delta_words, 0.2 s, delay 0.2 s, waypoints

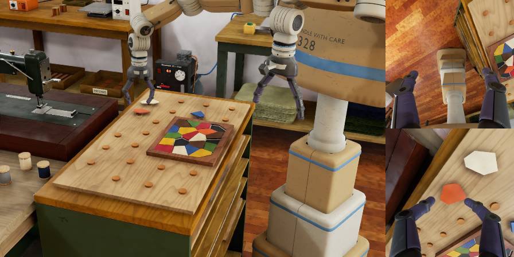R -200 784 1778, -3 100 -6, 94 5 33, 59, tips 0 -38 146, 0 38 147. L 240 549 1220, 0 100 0, -71 0 71, 126, tips 0 75 146, 0 -74 147. Base. Camera 853, 1 45 89, 100 -1 0

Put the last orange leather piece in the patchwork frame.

R left 1 near 1 tipaway 1 cw 42 tipright 3 open 1t500499500i500500500 L right 0 tipaway 0 B499500500
